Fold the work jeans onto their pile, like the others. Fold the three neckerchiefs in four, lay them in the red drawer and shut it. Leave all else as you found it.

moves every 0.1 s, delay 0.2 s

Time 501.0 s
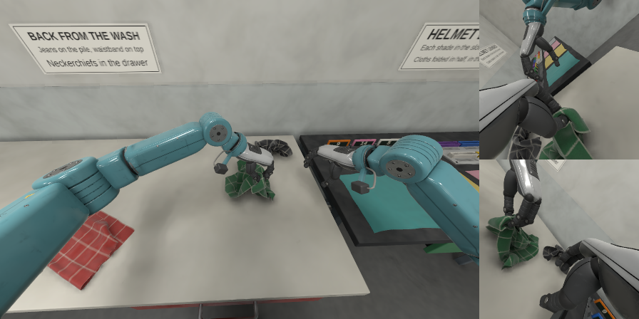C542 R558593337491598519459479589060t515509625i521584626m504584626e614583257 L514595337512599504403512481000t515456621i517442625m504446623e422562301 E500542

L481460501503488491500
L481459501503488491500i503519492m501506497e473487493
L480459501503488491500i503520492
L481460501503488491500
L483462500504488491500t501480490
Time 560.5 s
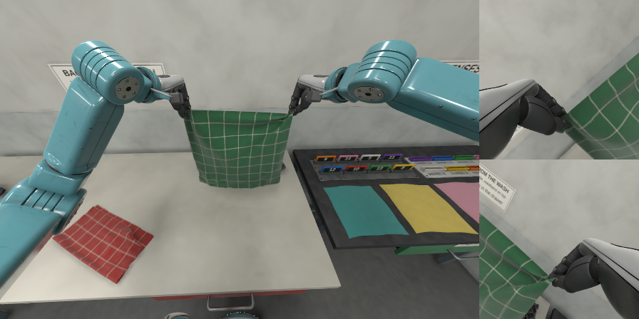C542 R538554361481592534488463592000t510545623i521547624m505554627e611536285 L462554363512592536491538408000t514460625i521453625m506454625e408569295 E500542

R501498532504495500500 L499498531504500499500
R501497534504495500500 L499498533505500499500
R500498534505495500500 L500499534505501499500
R500497534505495500500 L500498534505501499500
R501496534505495500500 L500498534505500499500
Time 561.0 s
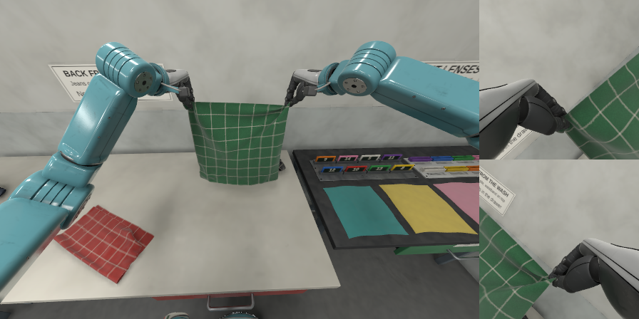C542 R538554376479590538481458589000t510545623i521547624m505554627e607537288 L462554377512590542491543410000t514460625i521453625m506454625e411568298 E500542

R501496533506495500500 L499498534505500499500
R500497533506495500500 L499498533505500499500
R500497532505495500500 L499498531504500499500
R500497528505496500500e482498510 L500498528504500499500
R500498523504497500500 L500499522504500499500
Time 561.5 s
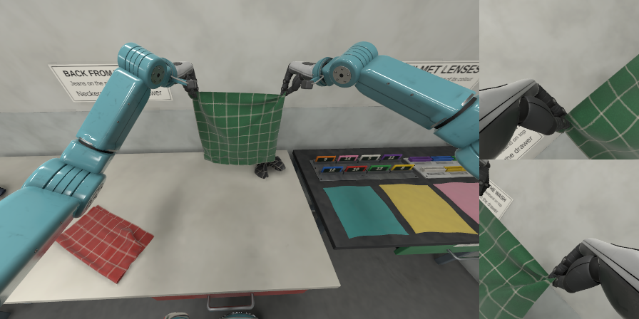C542 R538552394475587544473451583000t510545623i521546624m505554627e599538294 L462552395513587548491549413000t514461625i521453625m506454625e417564301 E500542

R500498517503497500500 L500500516
R500499510 L499501510
L500500504
Rm500485492
hold
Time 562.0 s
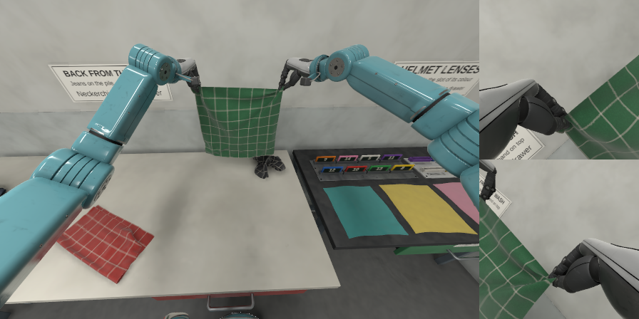C542 R538552403473585546469447579000t509545623i521546624m505554628e591538299 L462552404514585551491552415000t514461625i521453625m506454625e422560303 E500542

hold
hold
hold
L499500500
hold
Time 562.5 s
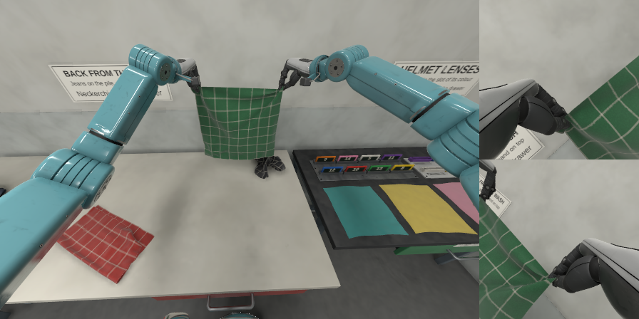C542 R538552403473585546469447579000t510545623i521546624m508555628e591538299 L463552404514585551491553415000t514461625i521453625m506454625e422560303 E500542

hold
hold
hold
hold
hold
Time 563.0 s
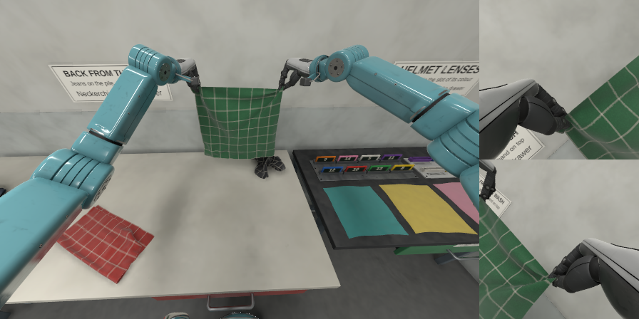C542 R538552403473584546469447579000t510545623i521546624m508555628e591538299 L462552404514585551491553415000t514461625i521453625m506454625e422560303 E500542

hold
hold
B500505500
B501514500
R498499500 B502526500
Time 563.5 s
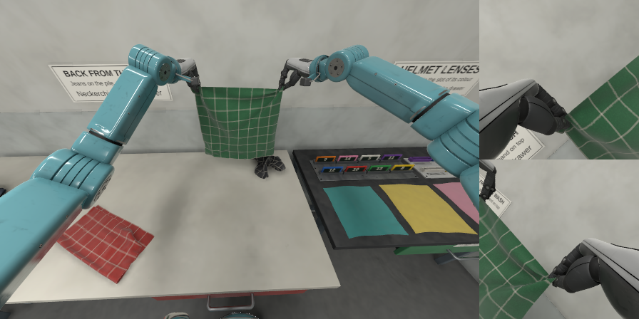C542 R538552403473584546469447579000t510545623i521546624m508555628e590538299 L462552404514585551491553415000t514461625i521453625m506454625e422560303 E500542

B502538500
B503548499
B504556499
B504561499
B504563500
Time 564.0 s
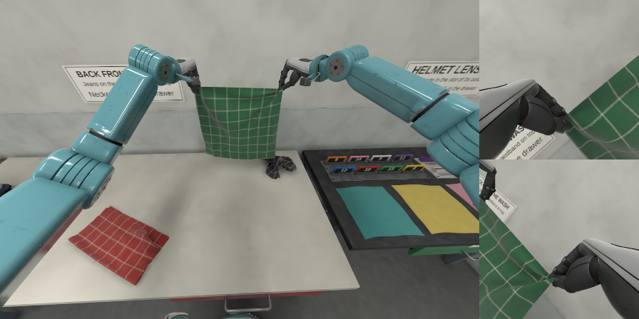C542 R538551403473584546469447579000t510545623i521546624m508555628e591538299 L462552404514585551491553415000t514461625i521453625m506454625e422560304 E500542

B504563500
B504561499
B503556499
B503548500
B502539500
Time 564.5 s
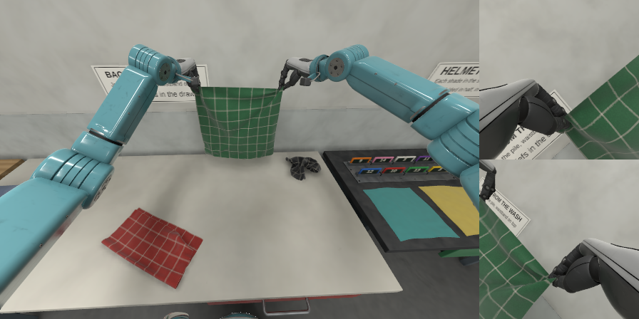C542 R538551403473585546469447579000t510545623i521546624m508555628e594538299 L462552404514585551491553415000t514461625i521453625m506454625e426560303 E500542

B502528500
B501516500
hold
hold
hold
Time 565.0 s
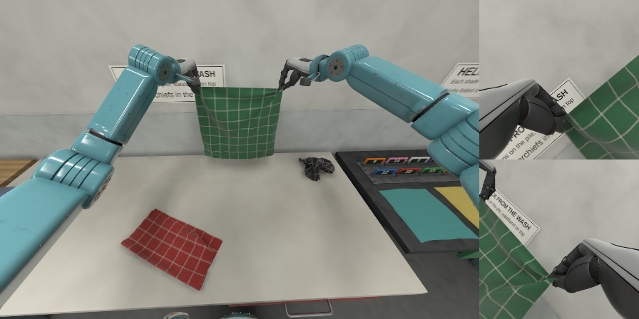C542 R538551403473585546469447579000t510545623i521546624m508555628e592538299 L462552404514585551491553415000t514461625i521453625m506454625e423560303 E500542

hold
hold
hold
hold
hold
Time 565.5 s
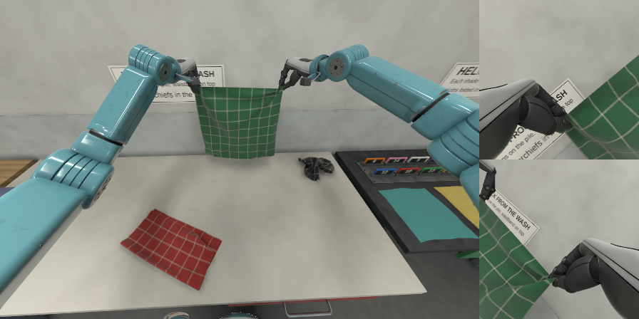C542 R538551403473584546469447579000t510545623i521546624m508555628e591538299 L462552404514585551491553415000t514461625i521453625m506454625e423560303 E500542

hold
hold
hold
hold
hold
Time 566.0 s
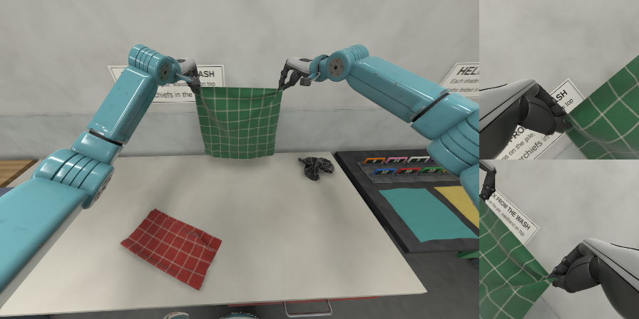C542 R538552403473584546469447579000t510545623i521546624m508555628e591538299 L462552404514585551491553415000t514461625i521453625m506454625e422560303 E500542

R500501500 L500502500
R500507500e498515502 L500507500e503510501
R500515501e498530504 L500514501e506519502
R500523501e497538504 L500522501e506527503
R500526502e498538504 L500527501e505530502
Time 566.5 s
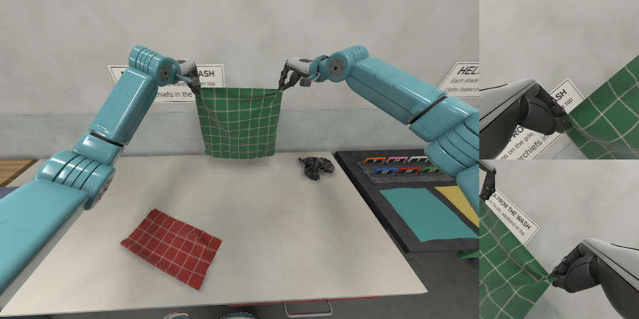C542 R538552402473585546469447579000t510545623i521546624m508555628e590542299 L462552403514585551491553415000t514461625i521453625m506454625e423562303 E500542

R500524500e499534503 L500525500e503528502
R500521500500500500500e499530503 L500521500500500500500e502525503
R500520500e500529504 L500520500e502524503
R500521500e500529504 L500521500e502526503
R500521500e500529504 L500521500e502526503
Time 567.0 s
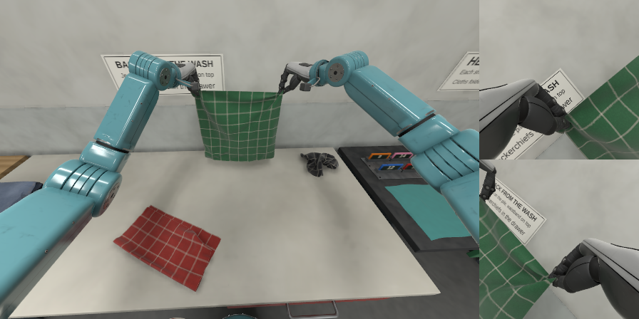C542 R538554401473585546469447579000t510545623i521546624m508555628e590547298 L462554401514585551491552415000t514461625i521453625m506454625e425564302 E500542

R500520500e500528504 L500520500e502525504
R500519500e500528504 L500519500e502524504
R500520500e499528504 L500519500e502524504
R500519500e499528504 L500518500e502524504
R500518500e499529504 L500519500e502525504
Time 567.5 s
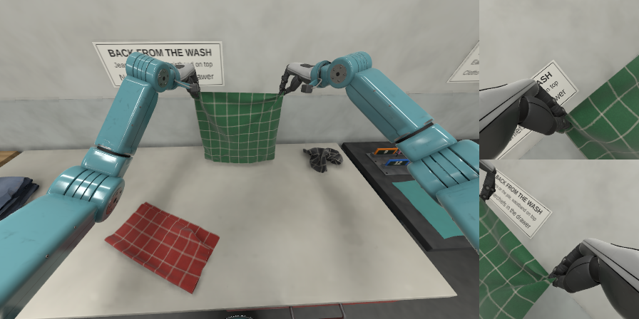C542 R538554397473585546469447579000t510545623i521546624m508555628e590551297 L462554398514585551491552415000t514461625i521453625m506454625e426567300 E500542

R500515499e498529505 L500516499e503524505
R501510499e497524505 L500510499e503519505
Re497514503 L500502499e503509503
R500499499
hold
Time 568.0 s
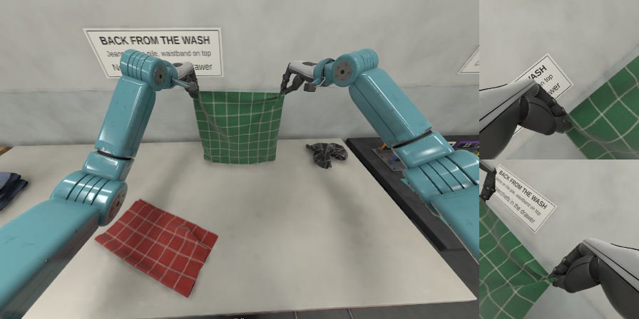C542 R538551394473585546469447579000t510545623i521546624m508555628e589556296 L462552395514585551491552415000t514461625i521453625m506454625e427569299 E500542

R500501500
hold
hold
hold
hold
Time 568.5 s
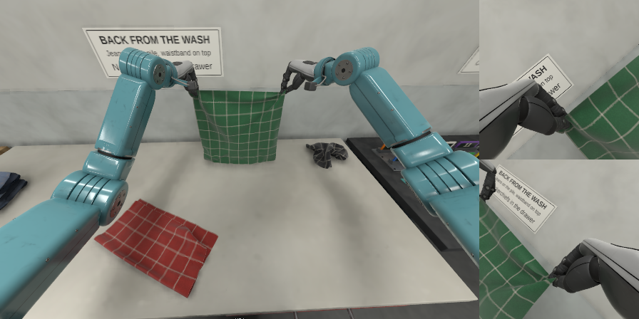C542 R538551394473585546469447579000t510545623i521546624m508555628e589557296 L462552394514585551491552415000t514461625i521453625m506454625e428569299 E500542

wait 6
R500506496499499499500 L499505496499500500500e494502498
R499512491497499498500 L499512490497500501500e492506496
R498518486495498498500 L499518485495499501500e493511495
R499521483494497497500 L499521483494499502500
R499523482494496497500 L499522482493500502500
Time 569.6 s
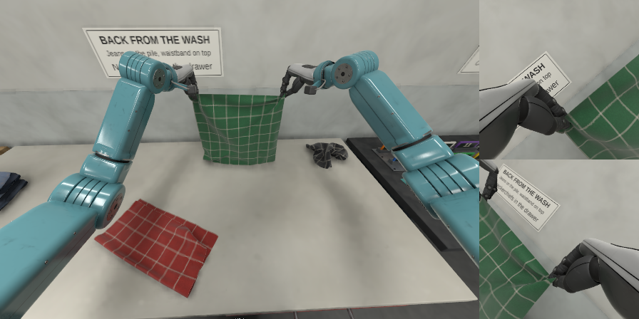C542 R537555391474586543467450580000t510545623i521546624m508555628e590558295 L462555392513586549491550414000t514461625i521453625m506454625e426571299 E500542

R498522481494497497500 L499522481493500502500
R498522481494497497500 L499522480493499501500
R498522481494497496500 L499522480493499501500
R499522480494497496500 L499521480493499502500
R499521480494497497500 L499521480494500502500
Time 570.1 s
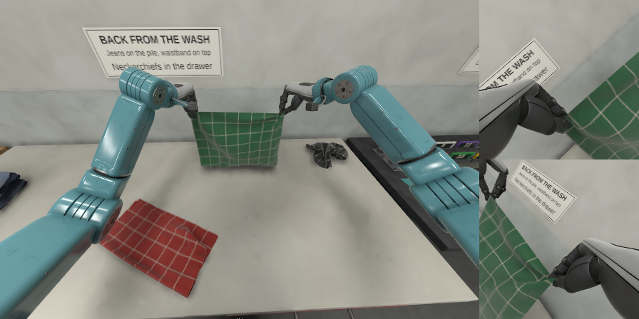C542 R537567380477592532459461583000t509545623i521546624m508555628e595563291 L461567380510592538491538408000t514461625i521452625m506454625e422579294 E500542

R498520479495497497500 L499520479494500502500
R498520479496497496500 L499520479494500501500
R499520478496498496500 L500520479494500501500
R500520478496498496500 L500520479494500502500e491508490
R500520478496498496500 L500520478495500502500e489507490
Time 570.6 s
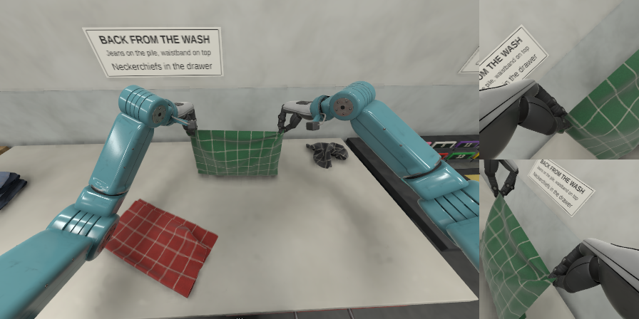C542 R536577370481595524454470583000t509545623i521546624m508555628e598567288 L461577370507595529491530405000t514460625i521452625m506454625e420584290 E500542

R500519478496498496500 L500519477495499501500
R499519477495498496500t509527487 L501519477494500501500
R500518477496497496500 L501518478494500502500
R500519477496497496500 L500519477494500502500
R500519477496498496500 L500518477495500502500
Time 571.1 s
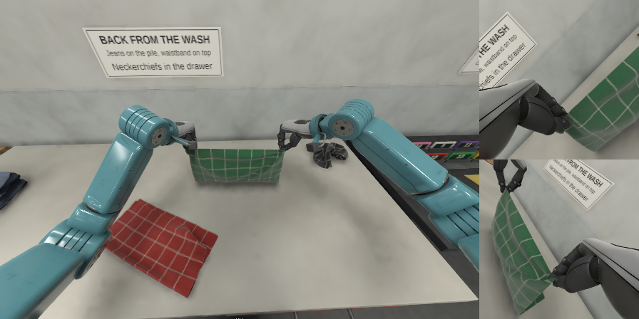C542 R536587358487598516449480584000t509546623i521546624m508555628e602571283 L461587358504598520490520403000t514460625i521452625m506454625e416589284 E500542

R500518477496498496500 L501518477495500501500
R500517476496498496500 L501518477494500501500
R500517476495498496500 L500518476494500501500
R500517476495498496500 L500517476494500501500
R499517476495498497500 L500517476494500501500
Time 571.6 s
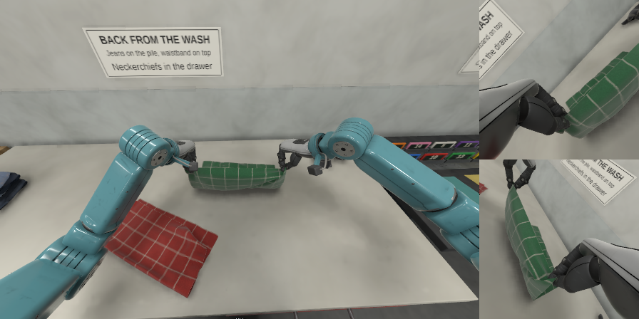C542 R536597345494599509444489582000t509546623i521546624m508555628e606573278 L461597346502599511490511401000t514460625i521452625m506454625e414595278 E500542

R500517476496498497500 L500516476494500501500
R500517476496498496500 L500516476494500501500
R499516476495498496500e506500494 L500516476494500501500
R499516475495498497500 L500516476494500501500
R500515475495498497500 L500516475494500500500
